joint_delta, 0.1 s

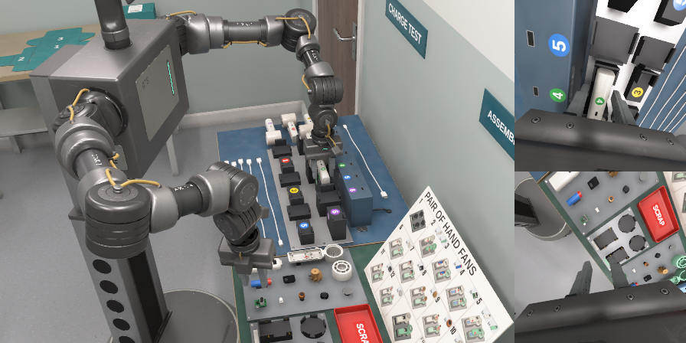R joints 103 56 -115 121 -67 -1 -116, 444 -337 203, 6 12 -99, 100 -1 6, 32. L joints 85 30 -113 95 -65 -6 -95, 510 241 83, 0 0 -100, -94 -35 0, 42. Torso joints 812. Base. Camera 717 -1147 1105, -24 78 -58, 97 24 -8

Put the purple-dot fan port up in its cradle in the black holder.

R500500500502500499502500 L526533508552483500515500 B500500500
